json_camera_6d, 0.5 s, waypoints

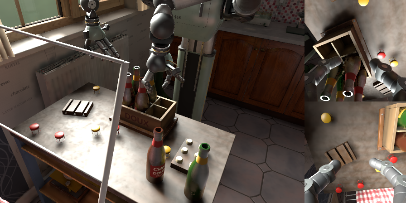R -256 -210 1036, 0 83 56, 88 26 -39, 45, tips 0 -32 145, 23 103 129, 0 31 146, -23 102 129. L 20 -54 826, -5 75 66, -83 33 -44, 46, tips 0 33 145, 23 -100 131, 0 -31 147, -23 -100 131. Base. Camera 702, 5 -82 -57
{"right": {"position": [-0.256, -0.210, 1.036], "rotation": [0.473, -0.489, 0.733, 0.881, 0.264, -0.393], "gripper": 0.045, "thumb": [0.000, -0.032, 0.145], "index": [0.023, 0.103, 0.129], "middle": [0.000, 0.031, 0.146], "ring": [-0.023, 0.102, 0.129]}, "left": {"position": [0.020, -0.054, 0.826], "rotation": [0.550, 0.570, -0.611, -0.834, 0.334, -0.439], "gripper": 0.046, "thumb": [0.000, 0.033, 0.145], "index": [0.023, -0.100, 0.131], "middle": [0.000, -0.031, 0.147], "ring": [-0.023, -0.100, 0.131]}, "base": [0.000, 0.000, 0.000]}

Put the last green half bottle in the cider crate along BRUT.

{"right": {"position": [-0.256, -0.210, 1.036], "rotation": [0.473, -0.489, 0.733, 0.881, 0.265, -0.392], "gripper": 0.046, "thumb": [0.000, -0.033, 0.145], "index": [0.023, 0.103, 0.129], "middle": [0.000, 0.031, 0.146], "ring": [-0.023, 0.102, 0.129]}, "left": {"position": [0.085, 0.015, 0.729], "rotation": [0.896, 0.405, -0.183, -0.399, 0.554, -0.730], "gripper": 0.046, "thumb": [0.000, 0.034, 0.145], "index": [0.023, -0.103, 0.128], "middle": [0.000, -0.031, 0.147], "ring": [-0.023, -0.103, 0.128]}, "base": [0.000, 0.000, 0.000]}
